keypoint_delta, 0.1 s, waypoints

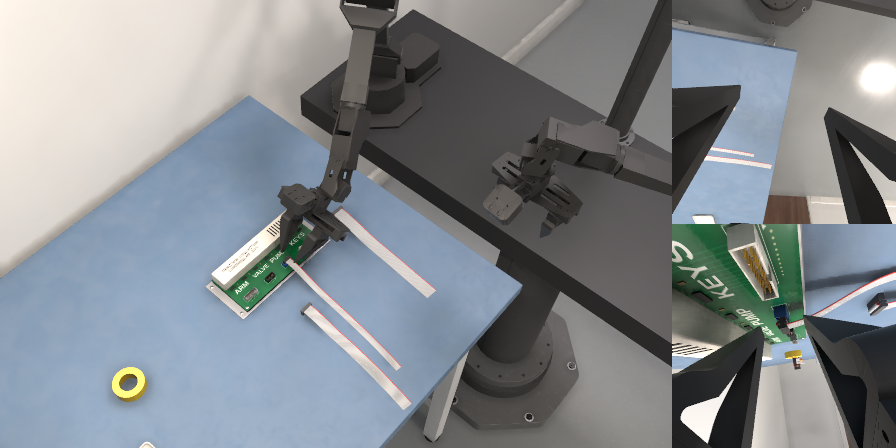R -91 1180 764, -50 69 -52, 74 3 -67, 32. L 316 1020 721, 2 100 -4, 67 -4 -74, 66. Camera 1217, 0 82 58, 100 0 0

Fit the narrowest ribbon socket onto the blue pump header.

R496486500484497512512499488 L500501500501499500501500500
